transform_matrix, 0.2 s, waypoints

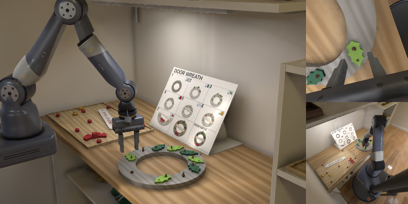R 383 -250 863, 0 0 -100, -98 21 0, 46. Base. Camera -245 -1414 1460, 51 80 -30, 84 -54 -3
matrix: -0.210 -0.978 -0.002 0.383 -0.978 0.210 -0.004 -0.250 0.005 0.001 -1.000 0.863; gripper: 0.046
base: 0.000 0.000 0.000

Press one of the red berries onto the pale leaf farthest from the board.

matrix: -0.090 -0.996 -0.003 0.374 -0.996 0.090 0.002 -0.148 -0.001 0.003 -1.000 0.892; gripper: 0.033
base: 0.001 0.000 0.000
